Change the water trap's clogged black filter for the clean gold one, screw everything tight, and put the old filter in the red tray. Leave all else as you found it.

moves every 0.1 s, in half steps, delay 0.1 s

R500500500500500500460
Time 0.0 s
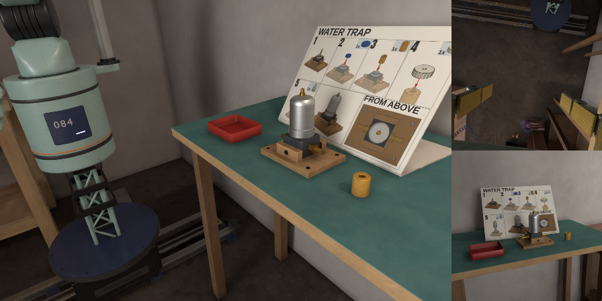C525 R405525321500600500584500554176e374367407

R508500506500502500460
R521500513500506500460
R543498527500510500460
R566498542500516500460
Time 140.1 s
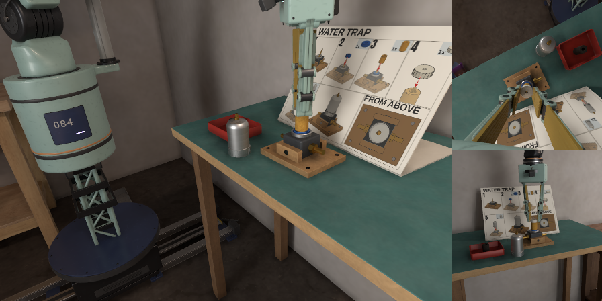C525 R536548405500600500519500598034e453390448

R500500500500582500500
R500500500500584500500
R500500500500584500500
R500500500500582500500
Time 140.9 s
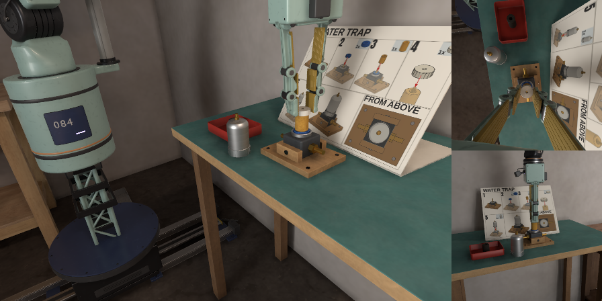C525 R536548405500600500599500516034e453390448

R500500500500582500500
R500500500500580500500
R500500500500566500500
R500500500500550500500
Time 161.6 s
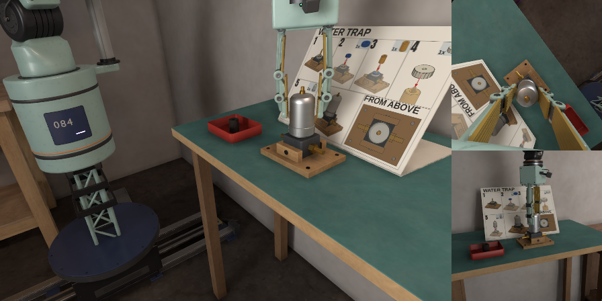C525 R536550405500600500400500508062e454391448

R500500500500418500500
R500500500500416500500
R500500500500422500500
R500500500500432500500
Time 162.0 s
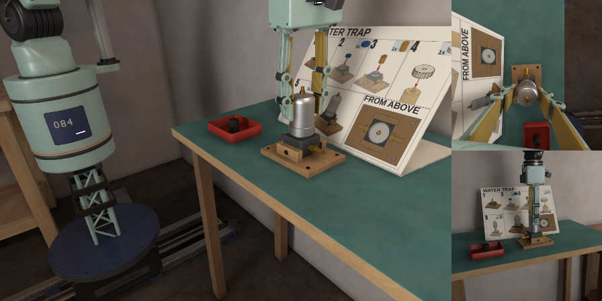C525 R536550405500600500414500450062e454391448

R500500500500452500500
R500500500500476500500
hold
hold
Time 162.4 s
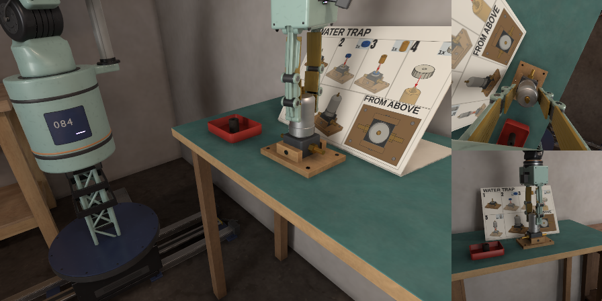C525 R536550405500600500432500427062e454391448

hold
R500500500500510500460
R500500500500524500460
R500500500500544500460
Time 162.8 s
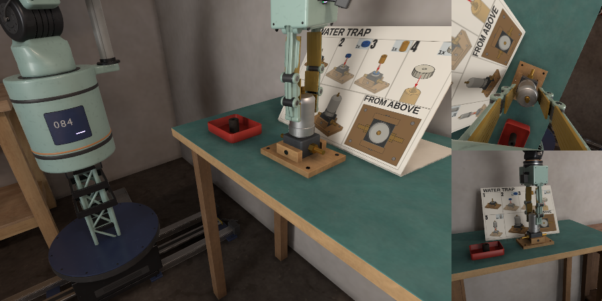C525 R536550405500600500426500432058e454391448

R500500500500562500460
R500500500500574500490
R500500500500580500490
R500500500500584500490
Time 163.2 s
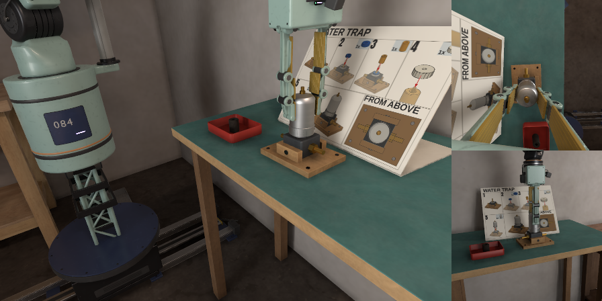C525 R536550405500600500403500477052e454391448

R500500500500584500500
R500500500500584500500
R501500501500584500500
R501500501500584500500
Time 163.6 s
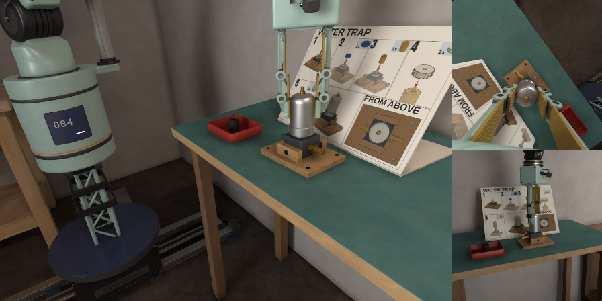C525 R536550405500600500407500538052e454391448

R500500500500582500500
R500500500500582500500
R500500500500574500500
R501500501500552500500
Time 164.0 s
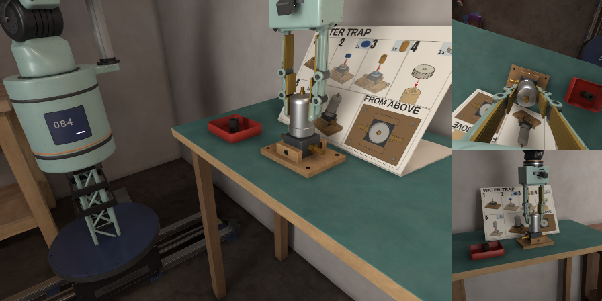C525 R536550405500600500444500583052e454391448

R500500500500534500500
R500500500500528500500
R500500500500528500500
R501500501500528500500
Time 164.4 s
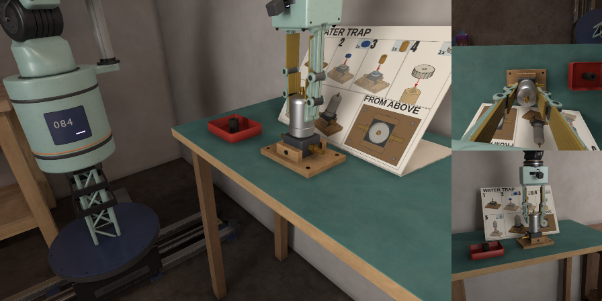C525 R536550405500600500465500594052e454391448

R501500501500526500500
R500500500500534500500
R500500500500554500500
R500500500500574500500
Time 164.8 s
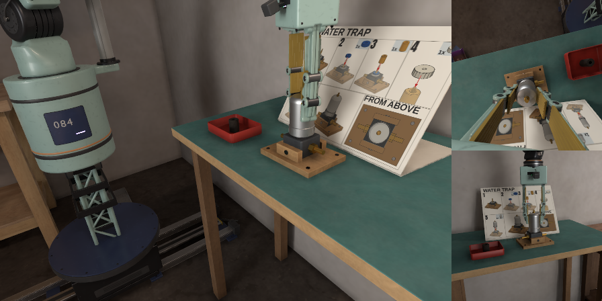C525 R536550405500600500493500600052e454391448

R501500501500582500500
R501500501500582500500
R501500501500582500500
R500500500500584500500
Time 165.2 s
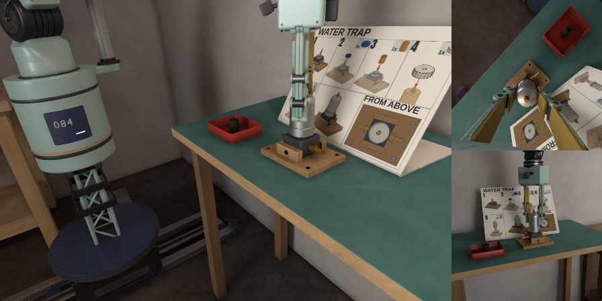C525 R536550405500600500544500590052e454391448

R500500500500584500500
R500500500500584500500
R501500501500584500500
R501500501500584500500
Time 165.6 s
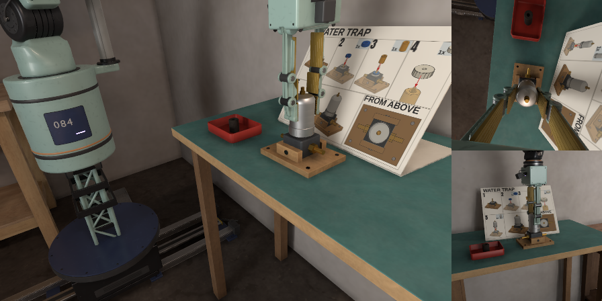C525 R536550405500600500592500540052e454391448

R501500501500582500500
R501500501500582500500
R501500501500584500500
R501500501500584500500
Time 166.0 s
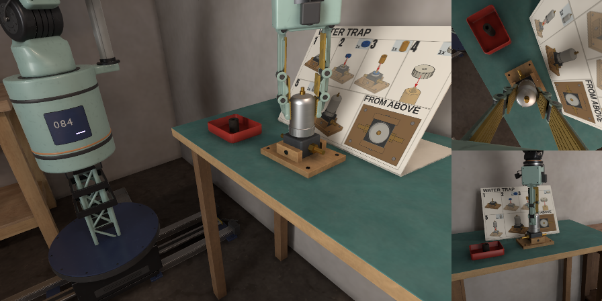C525 R536550405500600500599500488052e454391448

R501500501500582500500
R501500501500582500500
R501500501500584500500
R501500501500584500500
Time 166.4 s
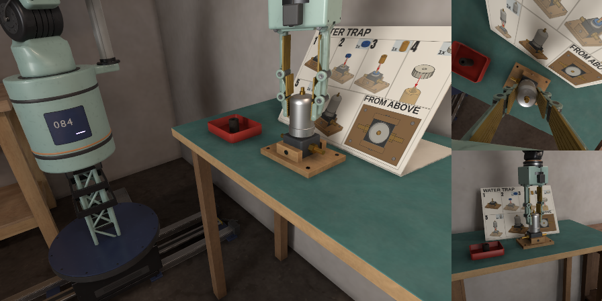C525 R536550405500600500569500427052e454391448

R501500501500584500500
R501500501500582500500
R501500501500582500500
R501500501500576500500
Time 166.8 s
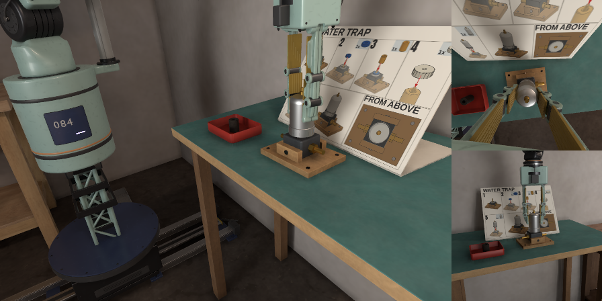C525 R536550405500600500514500401052e454392448

R501500501500566500500
R501500501500544500500
R501500501500520500500
hold
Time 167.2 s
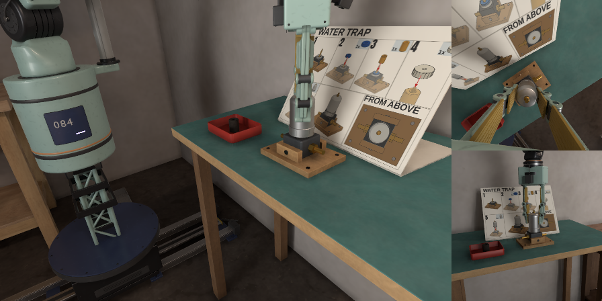C525 R536550405500600500480500402052e454392448

hold
R501500501500490500510
R501500501500476500500
R500500500500454500500
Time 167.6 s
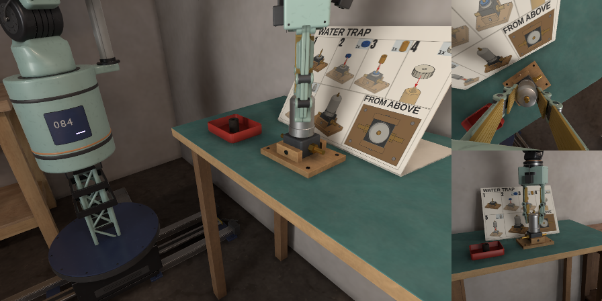C525 R536550405500600500487500401062e454392448

R500500500500436500500
R500500500500424500500
R500500500500420500500
R500500500500418500500
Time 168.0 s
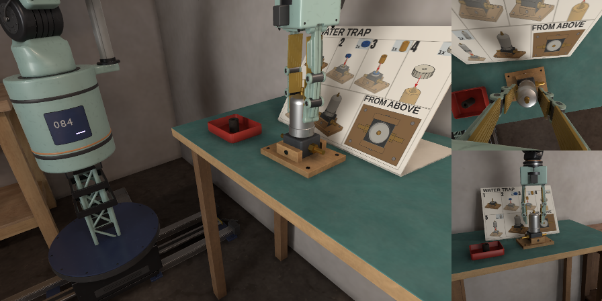C525 R536550405500600500539500408063e454392448

R500500500500418500500
R500500500500416500500
R500500500500416500500
R500500500500416500500
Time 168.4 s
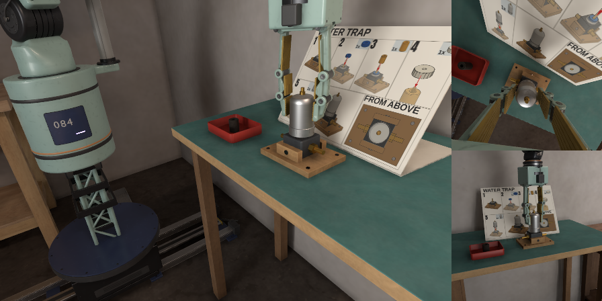C525 R536550405500600499585500447063e454391448

R500500500500418500500
R500500500500418500500
R500500500501418501500
R500500500501416501500
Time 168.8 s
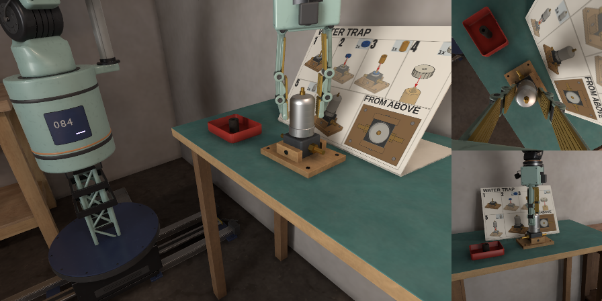C525 R536550405500600500600500505063e454391448

R501500499500416500500
R500500500500418500500
R500500500500418500500
R500500500500416500500
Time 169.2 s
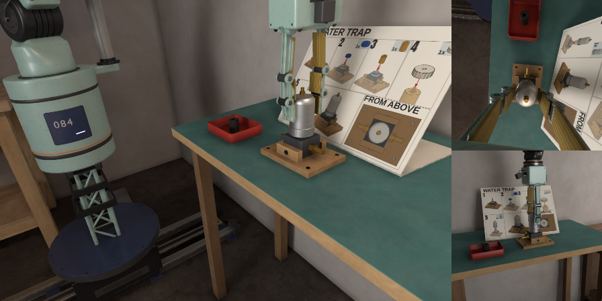C525 R536550405500600500579500562063e454392448

R499500499500416500500
R500500500500418500500
R500500500500418500500
R500500500500418500500
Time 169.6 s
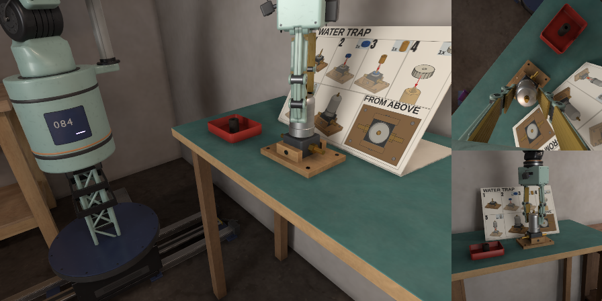C525 R536550405500600500528500596063e454392448

R500500500500416500500
R500500500500416500500
R500500500500418500500
R500500500500418500500
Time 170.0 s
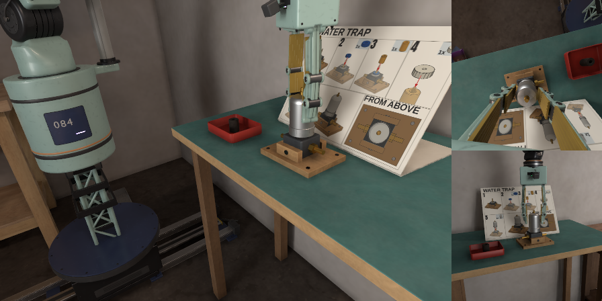C525 R536550405500600500468500595063e454391448

R500500500500416500500
R500500500500418500500
R500500500500418500500
R500500500500416500500
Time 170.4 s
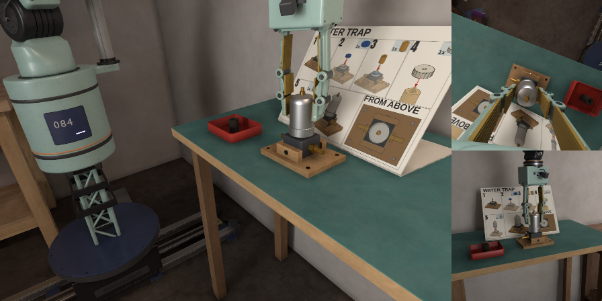C525 R536550405500600500419500559063e454392448

R500500500500416500500
R500500500500418500500
R500500500500418500500
R500500500500416500500
